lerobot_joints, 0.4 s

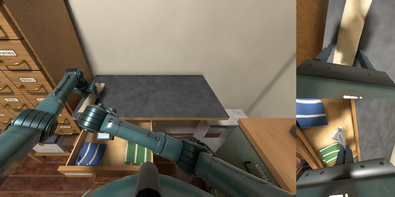R joints 44 -16 -67 86 9 -106 -20, 419 147 938, 48 0 -88, 88 1 48, 5. L joints 60 19 -22 33 29 -73 -5, 680 356 881, 31 1 -95, 0 -100 -1, 78. Torso joints 446. Base. Head 0 42. Camera 113 0 1380, 74 0 -67, 0 -100 0
{"right_j1.pos": 44.3, "right_j2.pos": -15.6, "right_j3.pos": -67.3, "right_j4.pos": 85.8, "right_j5.pos": 9.0, "right_j6.pos": -106.3, "right_j7.pos": -19.9, "right_grip.pos": 4, "left_j1.pos": 60.4, "left_j2.pos": 18.7, "left_j3.pos": -21.8, "left_j4.pos": 33.3, "left_j5.pos": 28.6, "left_j6.pos": -73.0, "left_j7.pos": -4.5, "left_grip.pos": 70, "t1.pos": 445.8, "forward.pos": 0.0, "left.pos": 0.0, "turn_left.pos": 0.0, "pan.pos": 0.1, "tilt.pos": 42.1}

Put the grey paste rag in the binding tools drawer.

{"right_j1.pos": 44.0, "right_j2.pos": -18.8, "right_j3.pos": -68.2, "right_j4.pos": 78.0, "right_j5.pos": 8.6, "right_j6.pos": -101.1, "right_j7.pos": -19.6, "right_grip.pos": 4, "left_j1.pos": 60.4, "left_j2.pos": 18.7, "left_j3.pos": -21.8, "left_j4.pos": 33.3, "left_j5.pos": 28.6, "left_j6.pos": -73.0, "left_j7.pos": -4.5, "left_grip.pos": 70, "t1.pos": 445.8, "forward.pos": 0.1, "left.pos": 0.0, "turn_left.pos": 0.0, "pan.pos": 0.0, "tilt.pos": 42.1}
